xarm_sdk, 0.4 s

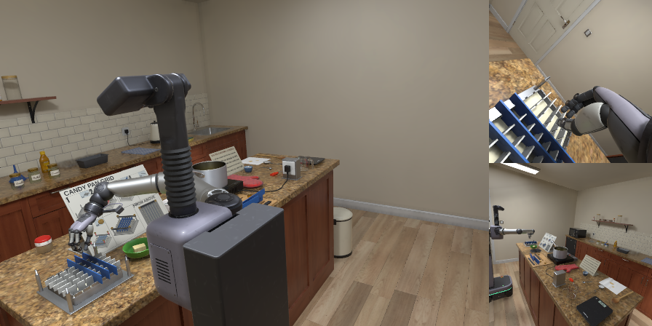R 558 11 140, 0 17 -98, -9 98 17, 8, tips 12 29 105, 20 50 105, 5 49 105, -8 34 55. Base. Camera -498 483 657, 58 -77 -26, -81 -58 -8
arm.set_servo_cartesian([557.6, 10.7, 139.7, 170.0, 0.6, -174.9])
arm.set_gripper_position(87)
arm.move_thumb(12.4, 28.6, 104.8)
arm.move_index(20.0, 49.7, 105.5)
arm.move_middle(5.0, 49.4, 104.8)
arm.move_ring(-8.2, 33.8, 55.5)
base.move(0.0, 0.0, 0.0)

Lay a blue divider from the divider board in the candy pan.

arm.set_servo_cartesian([558.2, 9.8, 139.3, 170.0, 0.6, -175.0])
arm.move_thumb(12.6, 28.6, 104.9)
arm.move_index(20.1, 49.7, 105.5)
arm.move_middle(5.0, 48.7, 104.8)
arm.move_ring(-8.3, 33.7, 54.9)
base.move(12.3, -47.3, -6.8)
